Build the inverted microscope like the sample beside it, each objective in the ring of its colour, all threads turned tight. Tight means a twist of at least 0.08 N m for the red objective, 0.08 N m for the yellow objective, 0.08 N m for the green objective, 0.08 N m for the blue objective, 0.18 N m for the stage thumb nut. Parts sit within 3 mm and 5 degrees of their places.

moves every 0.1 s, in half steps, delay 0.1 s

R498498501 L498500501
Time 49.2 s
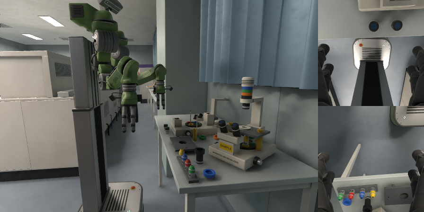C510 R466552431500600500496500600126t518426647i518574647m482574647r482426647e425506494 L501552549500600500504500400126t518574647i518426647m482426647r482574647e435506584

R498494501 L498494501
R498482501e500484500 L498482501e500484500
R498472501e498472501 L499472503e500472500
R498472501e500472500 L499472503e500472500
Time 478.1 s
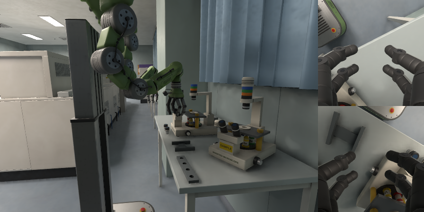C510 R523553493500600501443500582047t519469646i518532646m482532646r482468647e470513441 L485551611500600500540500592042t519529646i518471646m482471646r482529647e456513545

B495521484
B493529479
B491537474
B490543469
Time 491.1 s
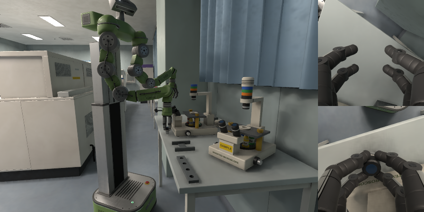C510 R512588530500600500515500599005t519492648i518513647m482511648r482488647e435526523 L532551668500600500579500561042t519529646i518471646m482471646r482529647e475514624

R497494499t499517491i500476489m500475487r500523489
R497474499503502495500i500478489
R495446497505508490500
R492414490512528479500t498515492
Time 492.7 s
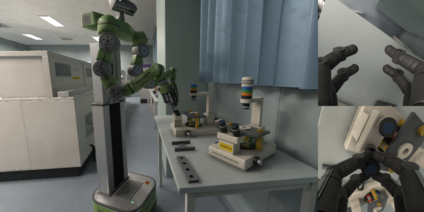C510 R523546527542590504573463557000t521496646i518509646m482506646r482492646e428525522 L532551668500600500579500561042t519529646i518471646m482471646r482529647e475514624

hold
R500500500
hold
hold
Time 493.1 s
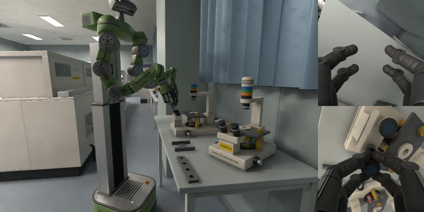C510 R523546527542590504573463558000t521496646i518509646m482506646r482492646e428525522 L532551668500600500579500561042t519529646i518471646m482471646r482529647e475514624

R496500499
hold
hold
R497500499
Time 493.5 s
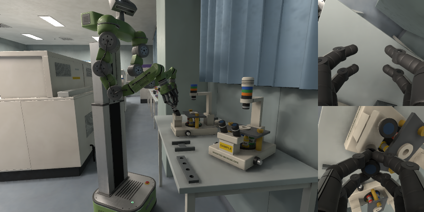C510 R523546527542590504573463558000t521496646i518509646m482506646r482492646e428525522 L532551668500600500579500561042t519529646i518471646m482471646r482529647e475514624

R499506498502500499500
R501510497
R501510497
R502508499
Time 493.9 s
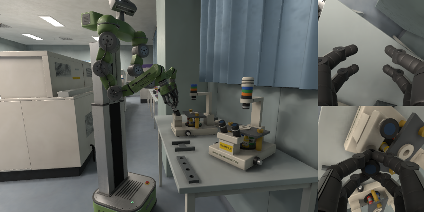C510 R523547527542590505573463557000t521496646i518509646m482506646r482492646e427525522 L532551668500600500579500561042t519529646i518471646m482471646r482529647e475514624

R502508499
R502508499
R502510499
R502510499
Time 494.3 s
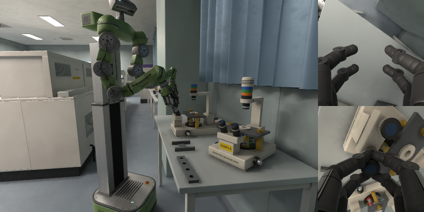C510 R524549527543590505573463557000t521496646i518509646m482506646r482492646e428525522 L532551668500600500579500561042t519529646i518471646m482471646r482529647e475514624

R502510499
R502508499
R502508499
R502510499
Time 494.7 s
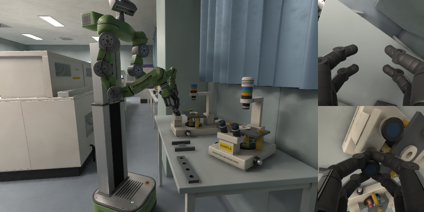C510 R525552527543590505573463557000t521496646i518509646m482506646r482492646e428526522 L532551668500600500579500561042t519529646i518471646m482471646r482529647e475514624

R502510499
R502508499
R497498499
R496498499
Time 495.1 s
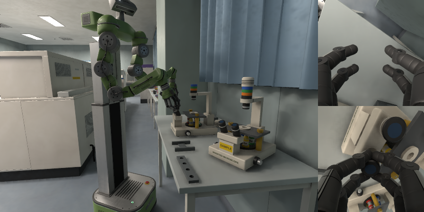C510 R526553527543590505573463557000t521496646i518509646m482506646r482492646e428526522 L532551668500600500579500561042t519529646i518471646m482471646r482529647e475514624

hold
hold
hold
hold
Rt498515492 L509502482499498498500t500502500i500498500m500499500r500501500
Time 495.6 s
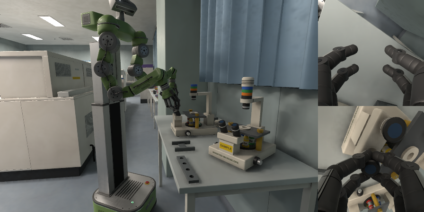C510 R526553527543590505573463557000t521496646i518509646m482506646r482492646e428526522 L532551668500600500579500561042t519529646i518471646m482471646r482529647e475514624

Rt498510494i500483492m500484491r500517492 L523508461499496496500t500507500i500493500m500493500r500507500e499504492
R497498499t498498498i500496497m500498497r500503497 L543514433498492494500t500513500i500488500m500487500r500512500e498506482
R495494497t498486500i500509500m500511500r500490500 L558516414499488492500t500513500i500487500m500486500r500513500e500512481
R489480497t498484501i500513501m500515501r500487501 L564518401498484488500
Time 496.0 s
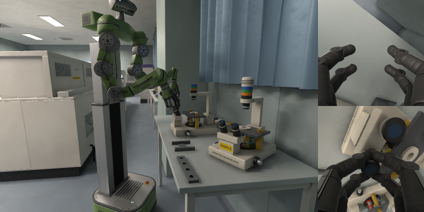C510 R526553527543590505573463557000t521495646i518509646m482506646r482492646e428526522 L536553663501600499578500563050t519533646i518467646m482468646r482532647e475515622

R479464494t498484502i500514502m500516502r500486502 L567518396495480485500
R468456479503504501500t499492501i500508501m500509501r500492501 L566518394494478483500
R458458457505510503500t500499500i500502500m500503500r500498500 L567520396492476482500r500501500
R450474424508520506500m500499500r500501500 L567522396491474480500
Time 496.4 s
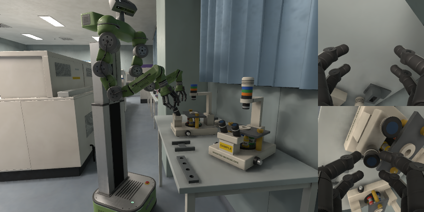C510 R523548526543590505573462557027t519478647i518521647m482521647r482479646e427526522 L551557643509600498569495572071t519544646i518457646m482456646r482543647e476520618

R443496397512530511500i500499500 L569522395491474480500
R439512385515538514500t500501500 L571522395489474480500
R437520386515544514500 L574520398489472478500
R431524392514548516500 L572518400487472479500
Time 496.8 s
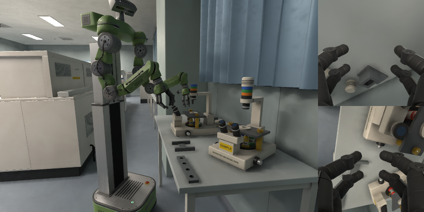C510 R511545506538592505585463538027t519478647i518521646m482521647r482479646e423524522 L568563618524597496551491585072t519544646i518456646m482456646r482543647e479524614

R422524397514552518500 L572518400487474479500
R415524402514556518500 L570522399487476479500
R412526407514558518500 L566528400487478481500
R409530410513560519500 L564540399486480484500
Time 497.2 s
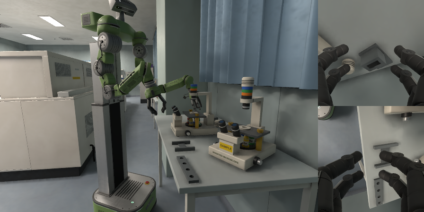C510 R496550484529596504596471500026t519479647i518521647m482521647r482479646e422524522 L584567597538592494533492594072t519544646i518456646m482456646r482543647e485525610

R409530410511560520500 L560548402486482484500
R406530413508558518500 L559554409489484485500
R403530416506558519500 L558554420492488488500
R397534424504556518500e504492488 L551540445495492491500
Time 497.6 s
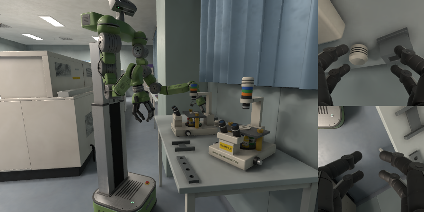C510 R477556466518598503590485458026t519479647i518521647m482521647r482479646e423523521 L597577576548587493519498598072t519544646i518456646m482456646r482543647e493523603

R393534432502552518500e503494489 L539524470496496495500
R390536440501546516500e502504487 L520510491e520488491
R388536442500540513500 Le508494497
R395532442499532511500
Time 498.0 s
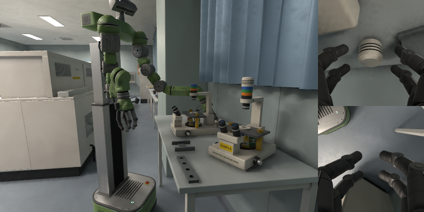C510 R456563450507600501569496428026t519479647i518521647m482521647r482479646e424523519 L606584568551586492515500599072t519544646i518456646m482456646r482543647e501519598

R405528443499524511500
R432520455499514509500
R458512469
R480504485
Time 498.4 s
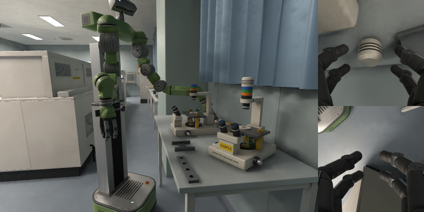C510 R438569440502600501556500417026t519479647i518521647m482521647r482479646e424523513 L606583568552585492515500599072t519544646i518456646m482456646r482543647e502519598

R492500496
hold
hold
hold
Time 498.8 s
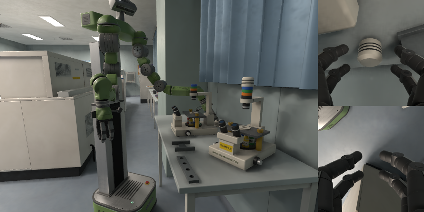C510 R434570437501600501555500417026t519479647i518521647m482521647r482479646e424523511 L606583568552585492515500599072t519544646i518456646m482456646r482543647e502519598

hold
R499500503
R499498504 L501500502
hold
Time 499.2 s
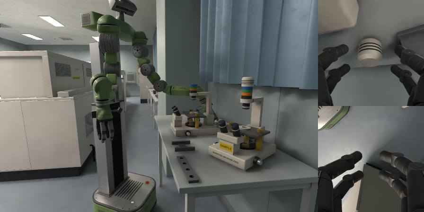C510 R434570437500600501555500417026t519479647i518521647m482521647r482479646e424524511 L606583568552585492515500599072t519544646i518456646m482456646r482543647e502519598

hold
L499498503
hold
L506500500
L519504494
L529508493
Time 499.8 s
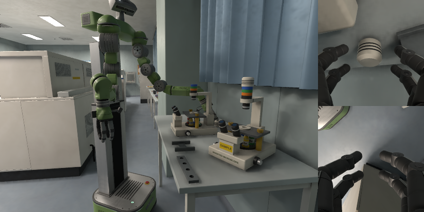C510 R434570437501600501555500417026t519479647i518521647m482521647r482479646e424523512 L607584568552585492515500599072t519544646i518456646m482456646r482543647e502518598

L534510493
L532510496
L530508496
L520504498
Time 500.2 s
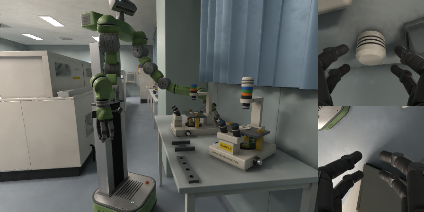C510 R435570437500600501555500417026t519479647i518521647m482521647r482479646e424523512 L614586566551585492515500599072t519544646i518456646m482456646r482543647e511513596

L508500499
hold
hold
hold
